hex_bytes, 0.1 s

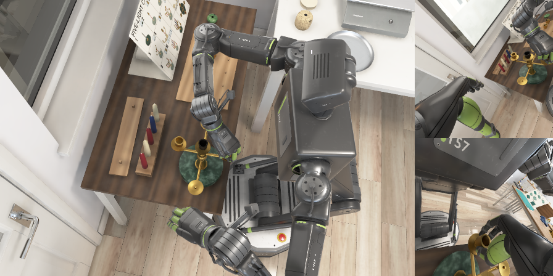R 127 1241 507, 0 100 0, 71 0 -70, 18, tips 16 30 123, 23 66 125, -1 61 124, -10 43 56, -22 42 51. L 23 1049 209, 0 100 0, 76 0 -65, 96, tips 15 12 123, 21 -106 124, 4 -106 125, -13 -107 122, -28 -104 102. Base. Camera 1448, 4 91 41, 100 -5 0

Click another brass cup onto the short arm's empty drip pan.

7FD800811800800800F41800800800800800800800800800800800800800800800800800800800800800000800800800800800800800800800800800800800800800800800800
